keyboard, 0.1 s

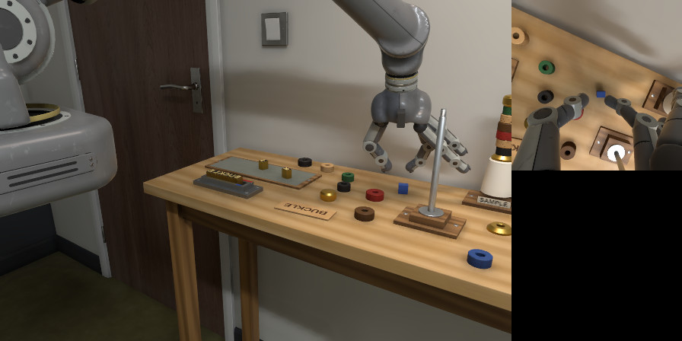R 304 275 839, 14 96 24, 95 -7 -30, 27, tips 0 -26 175, 30 124 157, 0 24 178, -30 122 160. Camera 348, -1 32 95, 100 2 0

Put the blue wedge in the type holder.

> d3 f6 x1
